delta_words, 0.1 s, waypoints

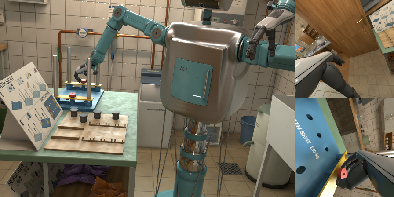R -370 526 1778, 2 87 49, -100 0 4, 33, tips 15 22 125, 21 70 125, 4 69 126. L 360 136 884, 0 100 0, 81 1 58, 96, tips 15 12 123, 21 -106 124, 4 -106 125. Base. Camera 610, 2 33 94, 100 -8 0

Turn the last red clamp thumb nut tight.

R left 2 away 2 tipnear 7 cw 22 tipleft 2 close 17t502516496i499492498m500497498 L right 1 tipaway 0 B500500500
